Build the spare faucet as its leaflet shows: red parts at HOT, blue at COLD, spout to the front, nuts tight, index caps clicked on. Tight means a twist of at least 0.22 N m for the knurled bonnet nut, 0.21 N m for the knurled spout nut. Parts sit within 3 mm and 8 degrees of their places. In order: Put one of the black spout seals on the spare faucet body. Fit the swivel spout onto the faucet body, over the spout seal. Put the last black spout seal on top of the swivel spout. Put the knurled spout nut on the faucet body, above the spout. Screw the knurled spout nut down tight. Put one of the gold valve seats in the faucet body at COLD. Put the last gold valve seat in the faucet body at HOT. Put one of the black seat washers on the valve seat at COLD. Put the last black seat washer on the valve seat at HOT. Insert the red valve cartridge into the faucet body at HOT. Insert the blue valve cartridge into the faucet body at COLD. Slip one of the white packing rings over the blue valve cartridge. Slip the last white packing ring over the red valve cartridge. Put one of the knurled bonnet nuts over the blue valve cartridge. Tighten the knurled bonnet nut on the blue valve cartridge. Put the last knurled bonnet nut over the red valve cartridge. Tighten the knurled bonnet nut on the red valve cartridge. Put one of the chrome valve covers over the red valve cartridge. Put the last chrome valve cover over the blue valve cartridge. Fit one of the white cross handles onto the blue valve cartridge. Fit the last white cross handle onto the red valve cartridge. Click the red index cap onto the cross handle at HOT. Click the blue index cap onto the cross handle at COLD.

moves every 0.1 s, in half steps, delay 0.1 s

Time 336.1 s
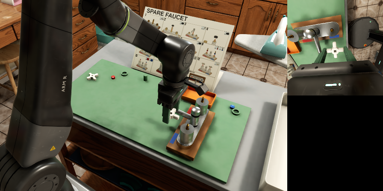C541 R522642388500600501447500415057e468517354

R548498475
R524504485500498498500
R507506495
hold
R498502500
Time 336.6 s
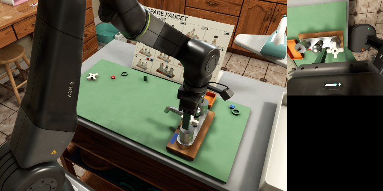C541 R534642382500600500451500413057e474519353

hold
hold
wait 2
R496498499
R496498501
R496498501
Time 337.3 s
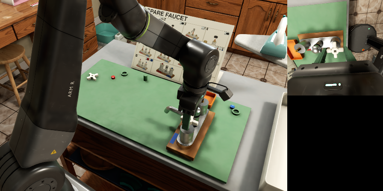C541 R534642382500600500451500413057e474519353

hold
hold
R496508497
R496516499
R498516500
R498512500
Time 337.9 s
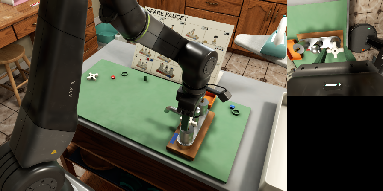C541 R533644382500600500451500413057e475520354

R498508498
R498504498
R498504498
R498504500
hold
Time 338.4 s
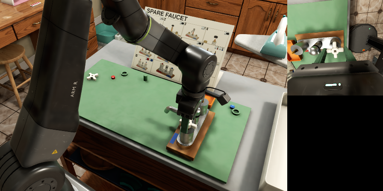C541 R533647382500600500451500413057e476520355

hold
hold
R498502498
R498508498
R498510500
R498508500
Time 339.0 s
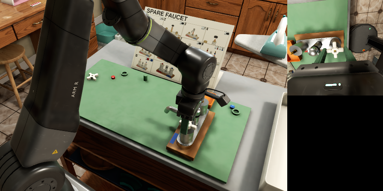C541 R533648382500600500451500413057e477521355

R498506500
R498504498500500500511
hold
hold
hold
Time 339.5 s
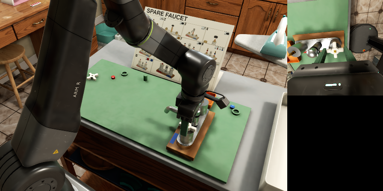C541 R533650382500600500451500413057e478522356

hold
hold
hold
hold
R496472499
R491448505
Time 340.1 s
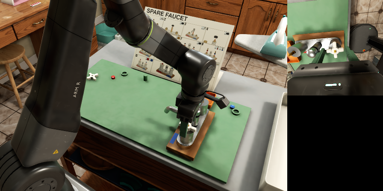C541 R533650382500600500451500413068e478522356

R470440528500502500500
R448450551500506500500
R432468567500508500500
R425486574500510500504
R424500576500510500500
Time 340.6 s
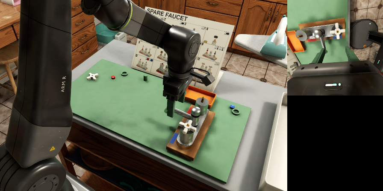C541 R522637394500600500447500415068e467517354

R424506576500510502500
R425512574502508502500
R427514574502508500500
R427516574502510500500
R425518574502510500500
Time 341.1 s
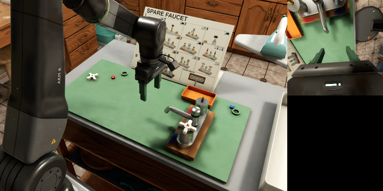C541 R502640415500600499440500420072e458518363

R425522574500510500500
R427522574500510500500
R427522572502510502500
R427524572502508502500
R429526573502508500500
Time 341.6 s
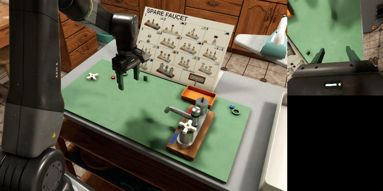C541 R482646435500600499432500426072e451523375

R429526573502510500500
R427526570502510500500
R427528570502510500500
R429530571502510500500
R431530571502510502500
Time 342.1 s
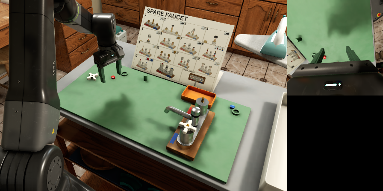C541 R463654456501600500426500433072e442532389

R431530571500510502500
R431532571500508500500
R431536569502508500500
R434536563502510500500
R448532549
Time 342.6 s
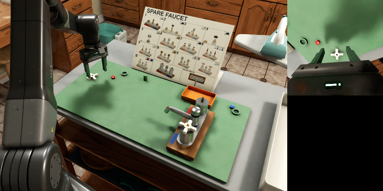C541 R442665477500600499420500440072e431548406

R467528532502504500500
R486518516
R495508503
hold
hold
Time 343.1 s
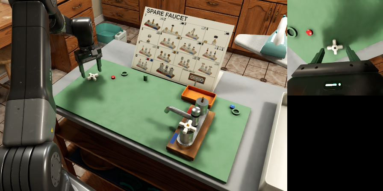C541 R438669482500600500419500442072e428553409

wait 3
R505498497
hold
R503498496
hold
hold
R500504498
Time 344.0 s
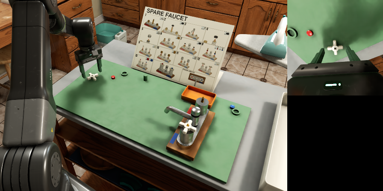C541 R438669482500600500419500442072e428553409

R501512496
R501518496
R500518498
R500514498
R500506498
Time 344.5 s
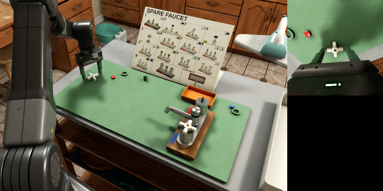C541 R438673482500600500419500442072e428555410

hold
R500498498500500500460
R500498498500500500460
R500498498500500500460
R501498496500500500460
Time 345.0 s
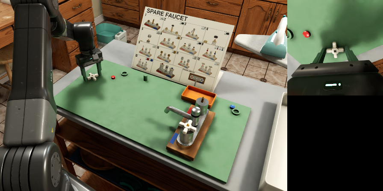C541 R438674482500600500419500442058e428556411

R501498496500500500490
R502498498500500500490
R502498498500500500490
hold
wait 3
R518486486500498500500
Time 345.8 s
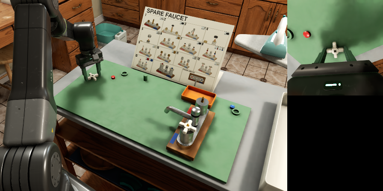C541 R438674482500600500419500442057e428556411

R540472475500494500500
R564462463502492500500
R578462453500490500500
R586464448500490500500
R586468448500490500500
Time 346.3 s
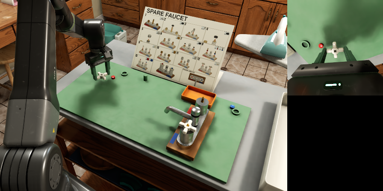C541 R455666472500600500423500436057e438546404

R586468448500492500500
R589468446498492500500
R589470446498490500500
R588472448500490500500
R586470448500490498500
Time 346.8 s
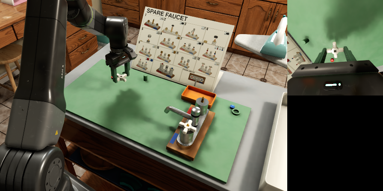C541 R476659459499600500429500430057e448539397

R589472446500490498500
R589472446500490500500
R589474446498492500500
R589474446498492498500
R588474448500490498500
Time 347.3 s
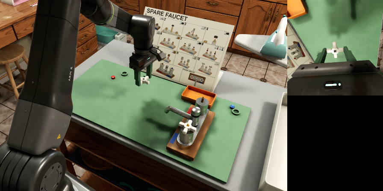C541 R503651443500600500436500423057e462532386

R588474448500490500500
R588474448500490500500
R587476446500490500500
R587478446500492500500
R588478448498492498500
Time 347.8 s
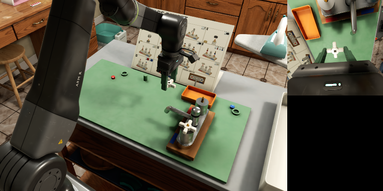C541 R524645431500600500443500418057e471531379

R588480448498490498500
R586482448500490498500
R582486449500492500500
R567494459500494500500
R546502472500496500500
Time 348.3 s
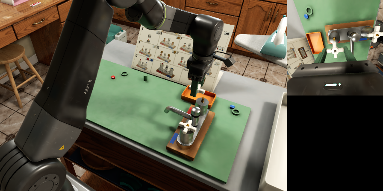C541 R548641417500600500450500414057e482532372

R522504485
R507504495
hold
hold
R496500499
hold
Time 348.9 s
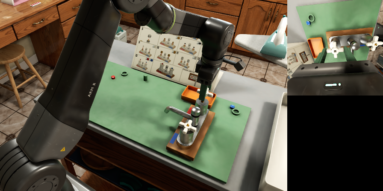C541 R552642414500600500451500413057e487534371

hold
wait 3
R496498499
hold
R496498499
hold
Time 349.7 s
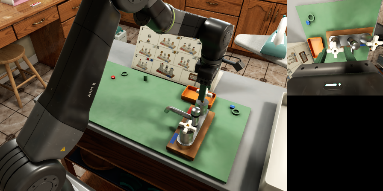C541 R552642414500600500451500413057e486534372

hold
R498508500
R498516500
R498518500
R498510500500500498500
R498506500
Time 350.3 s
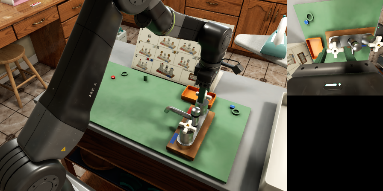C541 R552646415500600500451500413057e487535372

R498504498
R498504498
R498502498
hold
R498500500
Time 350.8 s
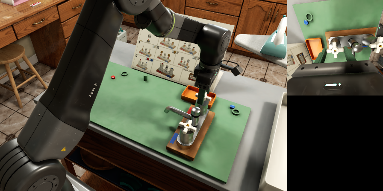C541 R552647415501600500451500413057e487535373

hold
hold
R498502498
R498508498
R498510500
R498508500
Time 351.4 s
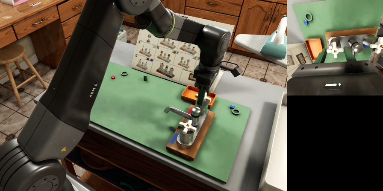C541 R552648415501600500451500413057e488536373

R498506500
R498502498500498500511
R498500498
R498498498500500500500
hold
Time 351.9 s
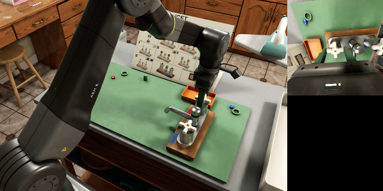C541 R552650415500600500451500413057e488537374

R498498500
hold
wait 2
R496474499
R489450505
R464448523
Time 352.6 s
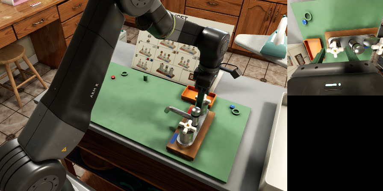C541 R552648415500600500451500413068e488536373

R437462543
R419482557
R415496560500500500462
R415506560
R415510558
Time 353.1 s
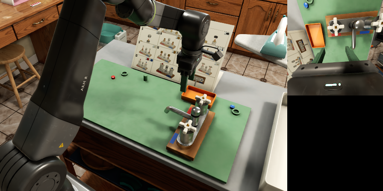C541 R536640426501600500451500413068e477531375

R415514558
R417516559
R417518559
R417520559
R419522559
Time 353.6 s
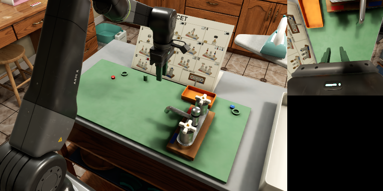C541 R513645443501600499451500413030e466532384

R419524557
R419526557
R419526557
R419530557
R419532555
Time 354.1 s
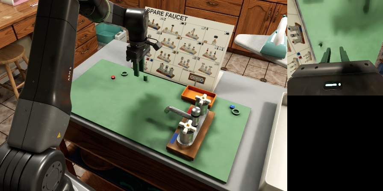C541 R491652460501600500451500413030e456538394

R421532555
R422534553
R424540552502500502500
R430542549
R448540535
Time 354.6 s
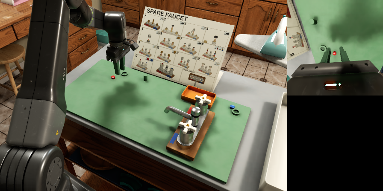C541 R468663477500600500451500413030e444550407

R469536522
R487522508
R496510501
hold
hold
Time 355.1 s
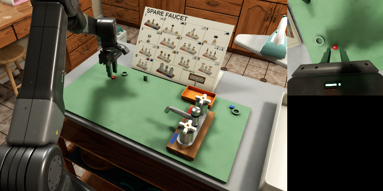C541 R462670481500600500451500413030e441554410

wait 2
R503498496
hold
R503498496
R503498496
hold
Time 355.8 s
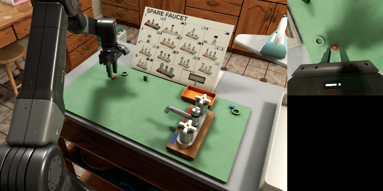C541 R462670481500600500451500413030e442554410

hold
R500502498
R500508498
R500514498
R501516496
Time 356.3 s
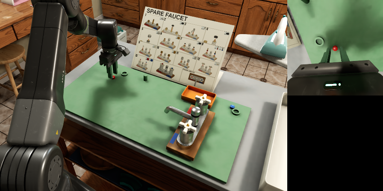C541 R462671481500600500451500413030e442555411

R501514496
R500508498
hold
hold
R500498498500500500470
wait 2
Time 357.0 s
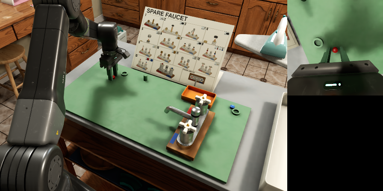C541 R462674481500600500451500413030e442557412

hold
hold
hold
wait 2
R518482484
R539466469
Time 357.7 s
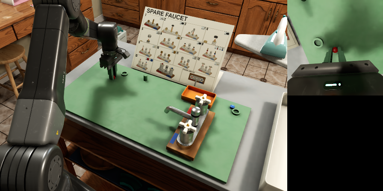C541 R463674481500600500451500413017e442557412

R561456454
R573456444
R580456439
R582458439
R584460439
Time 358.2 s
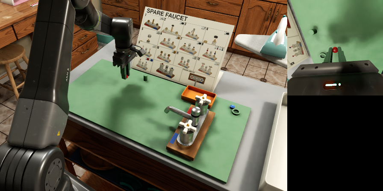C541 R481663467500600500451500413017e450546403

R584462437
R582462437
R582462437
R584464437
R584466437
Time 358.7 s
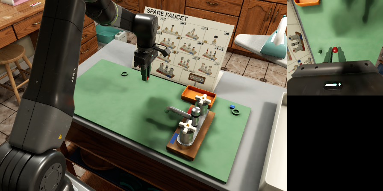C541 R503653451500600500451500413017e462537391

R584464439
R582466437
R582466437
R584468437
R584468437
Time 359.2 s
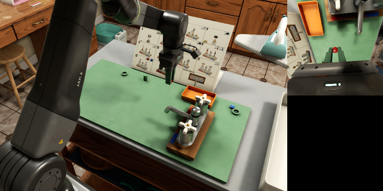C541 R525644434500600500451500413017e472532380

R584470437
R582474437
R579478441
R564488451
R546498464
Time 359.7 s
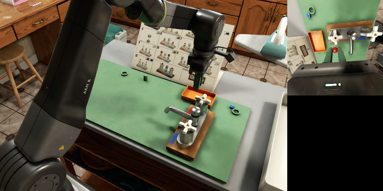C541 R548637418500600500451500413017e482531372

R523504481
R505504495
hold
R496500499
R498500500
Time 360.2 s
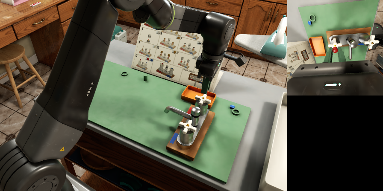C541 R552638414500600500451500413017e485532370

hold
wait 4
R496500499
hold
R496498499
hold
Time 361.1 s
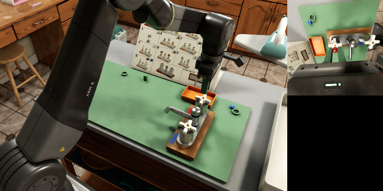C541 R552638415500600500451500413017e485532370

R498498500
R498500500
R498510500
R496520499
R496524497
R498520498
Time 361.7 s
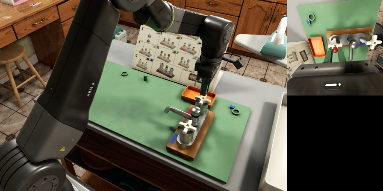C541 R552641415500600500451500413017e486533371

R500514498
R498510500
R498506500
R498502500
R498502500
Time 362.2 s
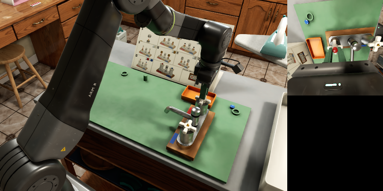C541 R552645415500600500451500413017e487535372

R498504498
hold
hold
R498498500
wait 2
R498502500
R498508500
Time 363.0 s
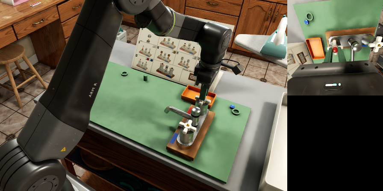C541 R552646415500600500451500413017e487535373

R498510498
R498510498
R498514498
R498516498
hold
